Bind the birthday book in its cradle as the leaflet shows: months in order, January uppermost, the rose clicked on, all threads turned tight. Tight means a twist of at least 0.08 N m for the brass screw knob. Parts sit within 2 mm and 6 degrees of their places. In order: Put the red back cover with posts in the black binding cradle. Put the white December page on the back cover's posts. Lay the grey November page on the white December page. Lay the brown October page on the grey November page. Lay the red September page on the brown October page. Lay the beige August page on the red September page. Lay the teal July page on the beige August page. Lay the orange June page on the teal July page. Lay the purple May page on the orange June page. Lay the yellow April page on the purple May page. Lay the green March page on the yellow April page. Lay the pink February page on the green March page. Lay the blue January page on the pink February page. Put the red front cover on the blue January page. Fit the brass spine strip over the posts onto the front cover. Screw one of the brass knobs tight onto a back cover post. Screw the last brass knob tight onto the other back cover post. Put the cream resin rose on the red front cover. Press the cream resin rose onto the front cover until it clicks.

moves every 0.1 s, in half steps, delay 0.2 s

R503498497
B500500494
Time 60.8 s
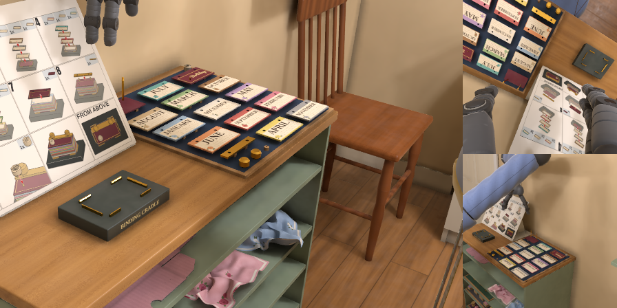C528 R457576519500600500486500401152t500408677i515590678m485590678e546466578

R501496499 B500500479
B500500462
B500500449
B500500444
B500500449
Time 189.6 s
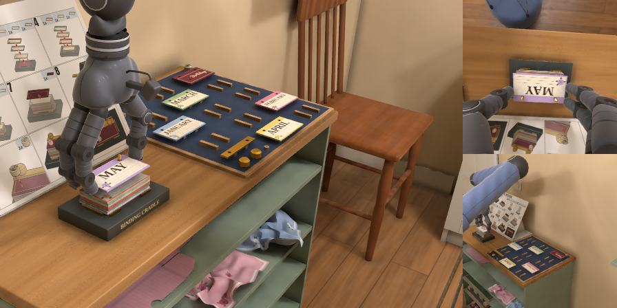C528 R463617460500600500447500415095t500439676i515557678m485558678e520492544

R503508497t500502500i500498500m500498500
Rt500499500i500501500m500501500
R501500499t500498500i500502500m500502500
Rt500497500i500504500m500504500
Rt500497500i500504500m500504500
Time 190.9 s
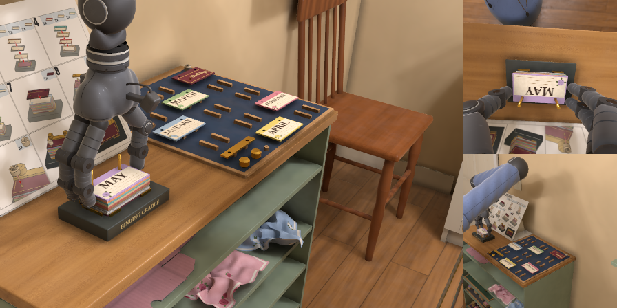C528 R463620460500600500447500415105t500435676i515563678m485563678e519493544

R510446507
R524434519
R545450543e537468549
R563480568e545480573
R575500578e548494584
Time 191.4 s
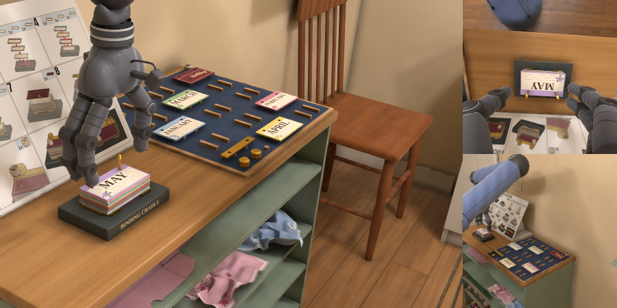C528 R465611462500600500447500415105t500435676i515563678m485563678e523487547

R575504578e550500585
R576506577e551502584
R576508577e555504582
R576510577e558508579
R575510578e561510579
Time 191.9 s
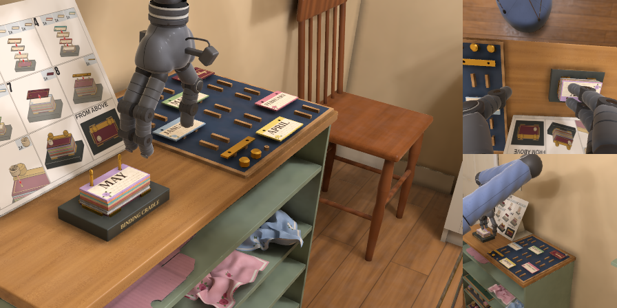C528 R483609482499600500447499415105t500435676i515563678m485563678e537484569

R573512577e562512578
R573514577e566514576
R576516577e572514573
R576514577
R575514578
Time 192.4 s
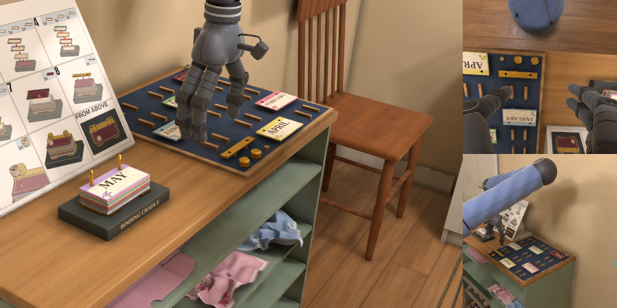C528 R504613503499600500447499415105t500435676i515563678m485563678e555486590

R575514578
R573514577e588520563
R570514571
R557510557
R542508540
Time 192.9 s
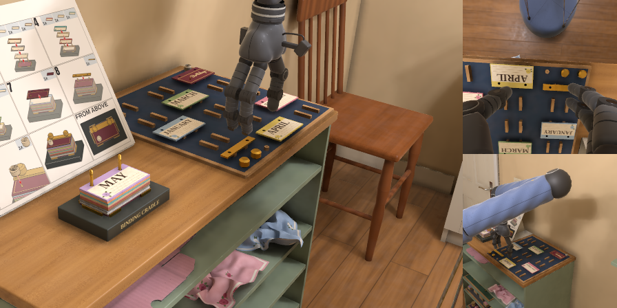C528 R524617525499600499447499415105t500435676i515563678m485563678e578491609

R524502524
R512500511
R504498501
hold
hold
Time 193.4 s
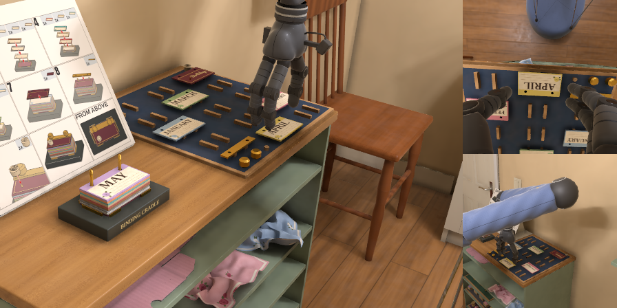C528 R534620535500600499447499415105t500435676i515563678m485563678e592495617

hold
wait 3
R500504500
R497512500
R497522500
R499528499e492518503
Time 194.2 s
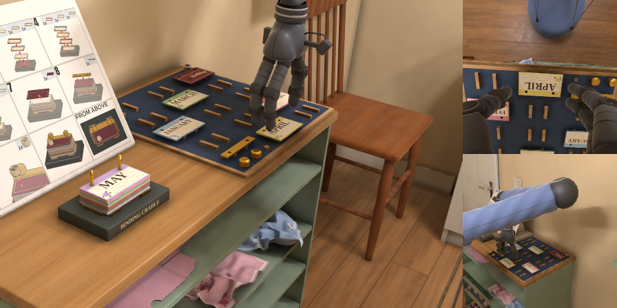C528 R534620535500600500447500415105t500435676i515563678m485563678e591495617

R501526499e493514502
R501518499
R501512499
R501510499
hold
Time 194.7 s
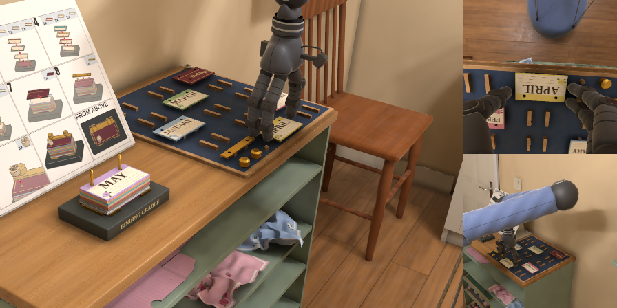C528 R533627536500600500447500415105t500435676i515563678m485563678e588498617

Rt500506500i500495500m500495500
Rm500494500
Rt500506500i500494500
Ri500494500m500495500
hold
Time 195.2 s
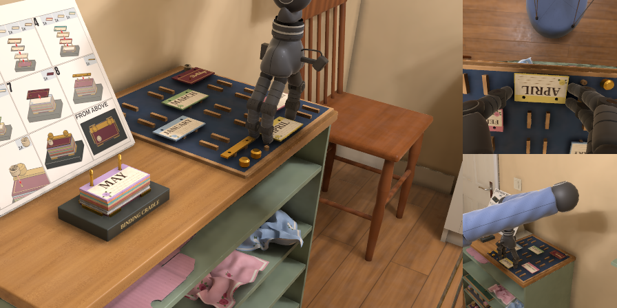C528 R533628536500600499447499415101t500437676i515561678m485561678e589500618

Rt500500501i500498501m500497501
Rt500503501i500496501m500496501
Rt500507501i500494501m500493501
Ri500493500
Rt500508500i500492500m500492500
Rt500508500
Rt500509500m500492500
hold
R503500497
R501488496
R500474494
R488460481
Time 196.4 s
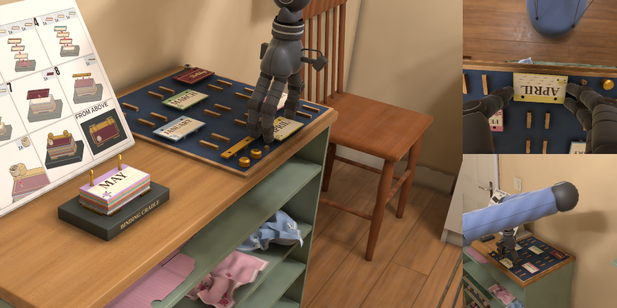C528 R533628536500600500447499415096t500440677i515558678m485558678e589500618

R473454465
R453462442e443466456
R439472424e419468443
R432476414e412476437
R430476413e416482435
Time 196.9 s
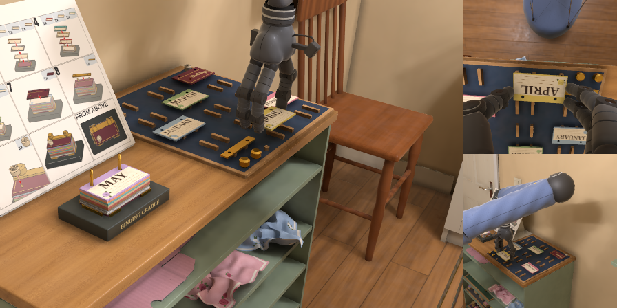C528 R526619527500600500447500415095t500440677i515558678m485557678e582493612

R432478414e420484433
R433476416e426486433
R432476414e430490431
R432478414e433492428
R430480413e435494428
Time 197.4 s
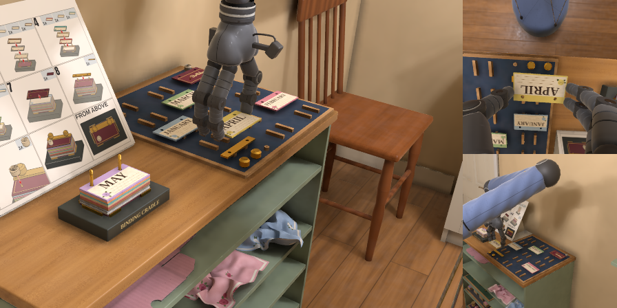C528 R507613505500600501447501415095t500440677i515558678m485557678e558486593

R432480411e438496425
R433486413e439500424
R433488410e441502420
R436496410e442508418
R437500411e445514418
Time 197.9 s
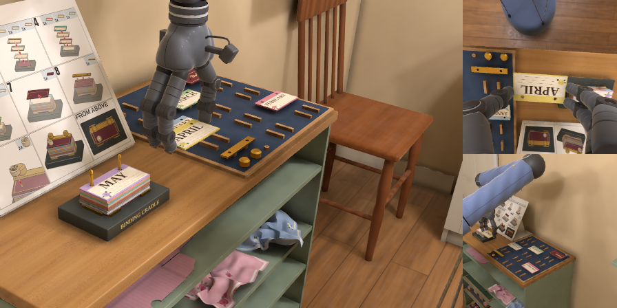C528 R488609482501600500447501415095t500440677i515558678m485557678e540483571

R442502418e451516426
R451504429e460514434
R465504447
R475502462
R486500477
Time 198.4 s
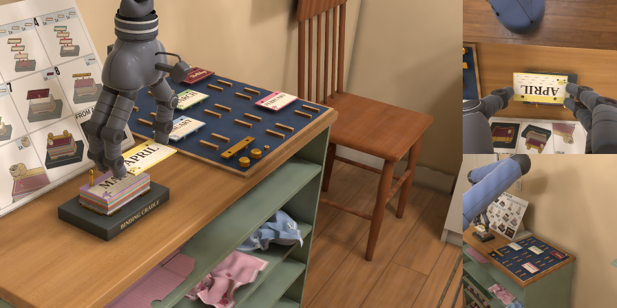C528 R472609461501600500447501415095t500440677i515558678m485557678e526485549

R492500488
R498500493
hold
hold
hold
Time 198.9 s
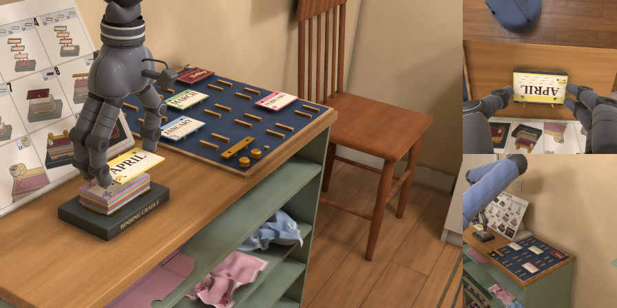C528 R469610457500600500447500415095t500440677i515558678m485557678e522486544

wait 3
R496498502500498500500
R490498505500496500500
R485500508
R481502509
R481502509
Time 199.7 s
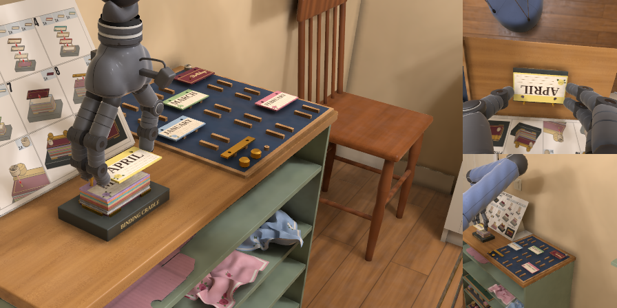C528 R467610458500600500449500414095t500440677i515558678m485557678e523486544

R485502505
R490502502
R494504500
R497504500
R500504500
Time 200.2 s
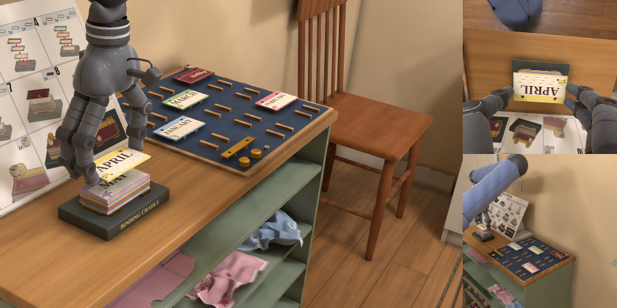C528 R463611460500600500449500414095t500440677i515558678m485557678e522488544

R501504499
R501504499
R501504499
R500504497
hold
